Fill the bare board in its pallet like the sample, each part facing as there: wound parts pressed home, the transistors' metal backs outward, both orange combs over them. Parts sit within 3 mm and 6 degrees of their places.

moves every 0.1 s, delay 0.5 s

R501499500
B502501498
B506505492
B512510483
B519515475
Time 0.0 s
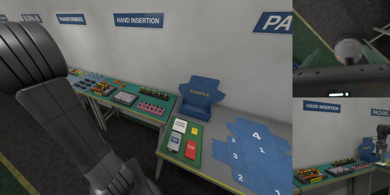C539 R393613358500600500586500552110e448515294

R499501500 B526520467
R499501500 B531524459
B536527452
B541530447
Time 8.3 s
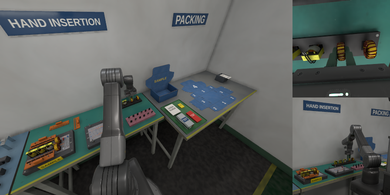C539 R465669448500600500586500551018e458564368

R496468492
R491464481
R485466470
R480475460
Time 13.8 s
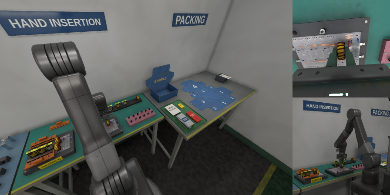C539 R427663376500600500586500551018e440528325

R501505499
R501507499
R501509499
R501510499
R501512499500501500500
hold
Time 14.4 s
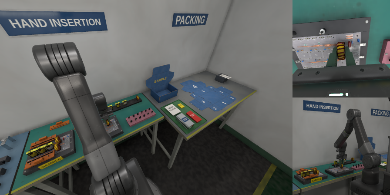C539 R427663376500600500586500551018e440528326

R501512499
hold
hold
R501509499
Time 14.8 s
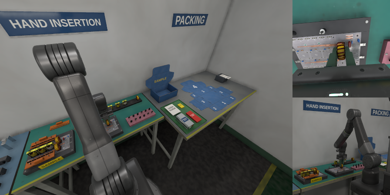C539 R427664376500600500586500551018e439528326

R501505499
R501502499
R501499499500500500500
R501498499
R501497499
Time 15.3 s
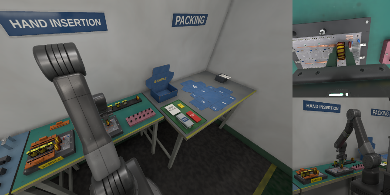C539 R427664376500600500586500551018e439528326

hold
hold
R501499499
hold
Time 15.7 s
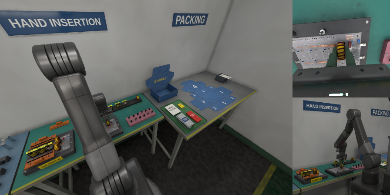C539 R427663376500600500586500551018e440528325

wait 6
R500499499500500500513
hold
hold
hold
hold
R501500500
R501498500
R501492499
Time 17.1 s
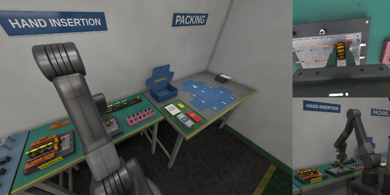C539 R427664376500600500586500551031e440528325

R501483499
R501474500
R504468505
R512469518
R521473532
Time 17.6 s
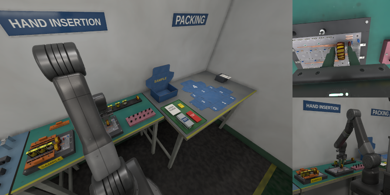C539 R427663376500600500586500551031e440527324

R526482541
R529491544
R529496545
R529498545
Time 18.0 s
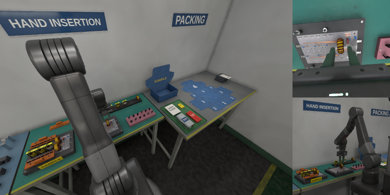C539 R429652378500600500586500551031e446523319

R529500545
R529502545
R529502545
R529502545
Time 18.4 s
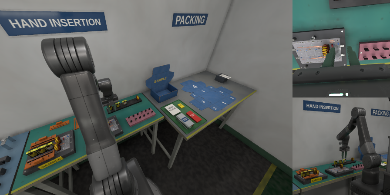C539 R440645396499600500586501551031e451526328

R529502545
R529503545
R529504544
R528506544
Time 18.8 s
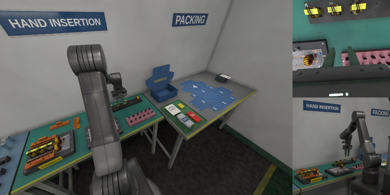C539 R453645415499600500586501551031e455534341

R527509543
R525513539
R519516530
R513516520
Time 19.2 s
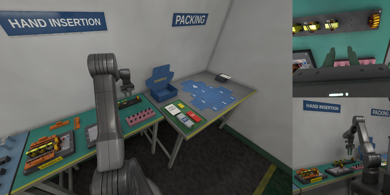C539 R466647435499600500586501551031e461546355

R506514509
R502510502
R499504499
hold
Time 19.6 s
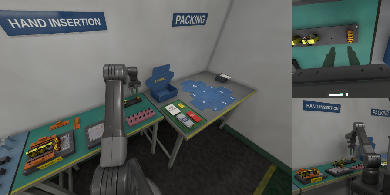C539 R477652453499600500586501551031e466563368

hold
R500499499
hold
hold
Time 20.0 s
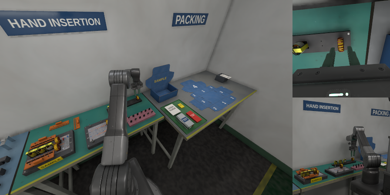C539 R480658457500600500586500551031e467568371

R499499498
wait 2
R500500498
R500504498
R500510498
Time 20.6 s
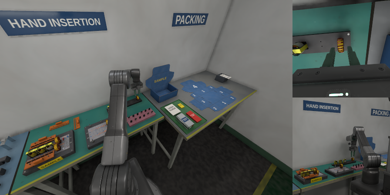C539 R480658457500600500586500551031e467567370

R500515498
R499517499
R499515499
R500512499
R500508499
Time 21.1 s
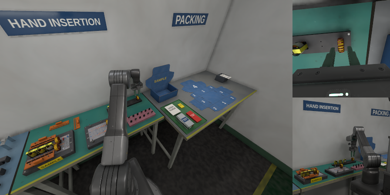C539 R480659457500600500586500551031e467568371

R500505499
hold
R500500498
R500500498500500500468
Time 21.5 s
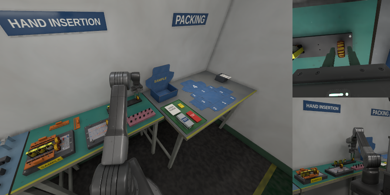C539 R479666457500600500586500551031e467571372

R499499499
hold
hold
hold
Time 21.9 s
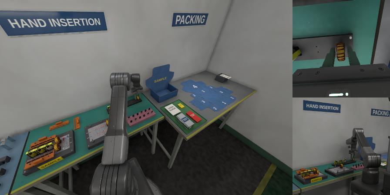C539 R480669457500600500586500551031e467572373

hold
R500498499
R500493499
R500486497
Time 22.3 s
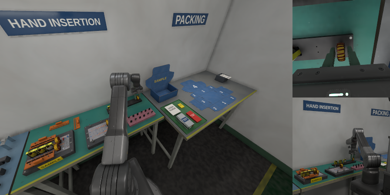C539 R479669457500600500586500551020e466572373

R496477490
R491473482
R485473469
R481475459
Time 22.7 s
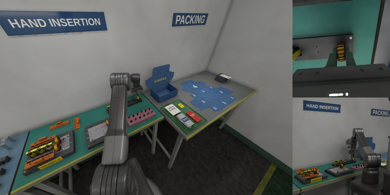C539 R480668457500600500586500551019e467572373

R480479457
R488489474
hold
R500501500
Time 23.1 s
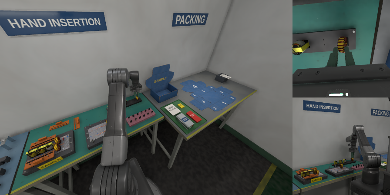C539 R476658449500600500586500551000e465560366

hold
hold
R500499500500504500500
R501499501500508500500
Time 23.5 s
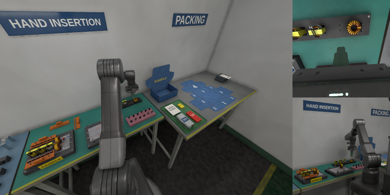C539 R471653439500600500586500551000e462549358

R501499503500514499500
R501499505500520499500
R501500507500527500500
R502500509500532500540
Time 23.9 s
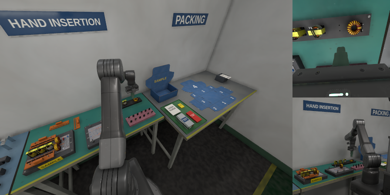C539 R471653439500600500587500549000e462549358

R502499509500533500540
R502499509501534500540
R502499509501534500540
R502499509500534500540
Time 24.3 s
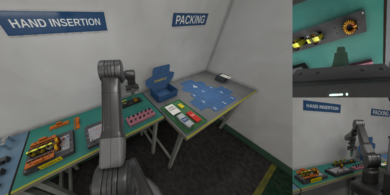C539 R471653441500600500598500521000e462551360

R502501510500534500540
R502502509500534500527
R502503509501533500500
R502506508501531500500
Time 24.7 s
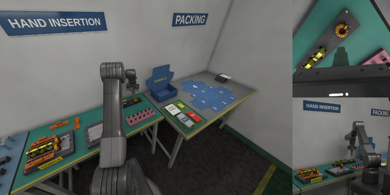C539 R472653446500600500596500471016e463555362

R502510507501524499500
R502512505502516497500
R501511503502508497500
R500508500
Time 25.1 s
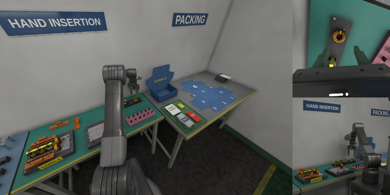C539 R473654450500600500569500428065e463559365

R500505499
hold
hold
hold
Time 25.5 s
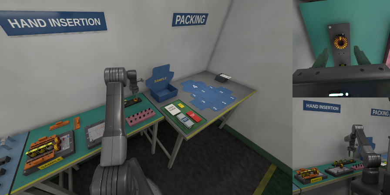C539 R474659453503600501548500412065e463563368

R499503498
R498507498
R498508498
R499507499
R500509499501500500500
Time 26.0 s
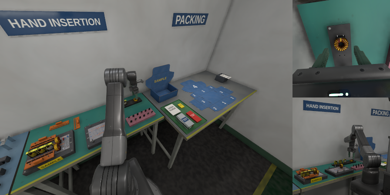C539 R474661453503600502548500412065e463564368

R500513499
R500514499
R500513499
R500509499
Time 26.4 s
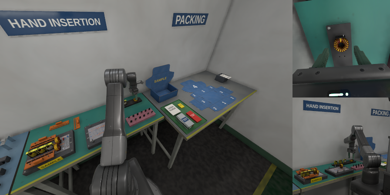C539 R474665453503600501548500412065e462565369

R500504499
R500501499
hold
R499499499500500500460
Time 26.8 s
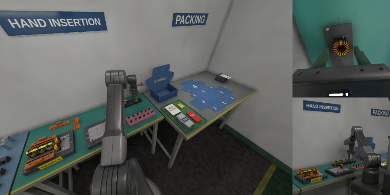C539 R474671453503600502548500412065e462568371

R499499499500500500460
R500499499500500500460
hold
R500499498500500500460
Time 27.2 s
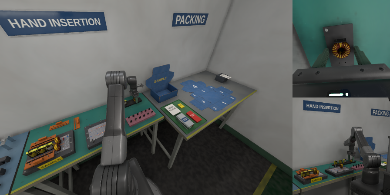C539 R474672453503600502548500412065e462569371

R499499498500500500490
R499499499500500500490
R500499499500500500490
hold
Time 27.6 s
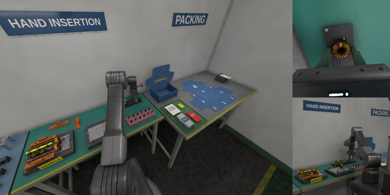C539 R474672453503600502548500412046e462569371

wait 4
R500492499
R499485498
R497477495499494502500
R495474491498487503500
R494476487499476502500
R493481484500466501500
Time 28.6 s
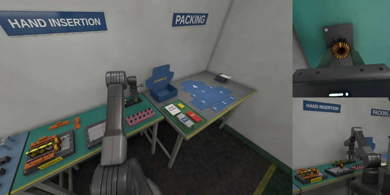C539 R474672453503600502548500412045e462569371

R493486482500462500500
R493490482499461500500
R492493482499461500500
R492494483500461500500
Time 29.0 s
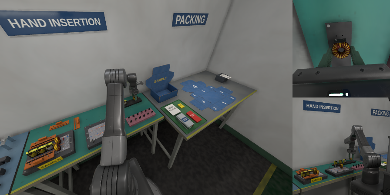C539 R473663451501600500560500420045e462562367

R492495482500461500500
R493495482500461500500
R493496483500461500500
R492497482500461500500
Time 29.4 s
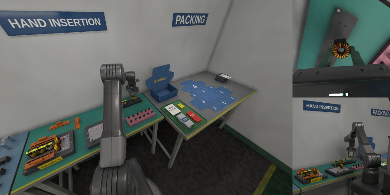C539 R470658444500600500594500465045e461554362

R492498482500461500500
R492499482500461500500
R493499482500461500500
R493500483500461500500
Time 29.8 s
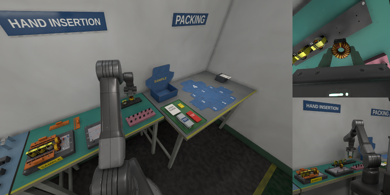C539 R466656437500600500597500523045e460549357

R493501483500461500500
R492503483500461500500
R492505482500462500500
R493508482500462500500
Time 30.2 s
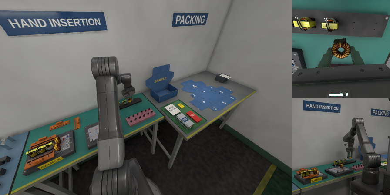C539 R463656430500600500568500573045e458544353

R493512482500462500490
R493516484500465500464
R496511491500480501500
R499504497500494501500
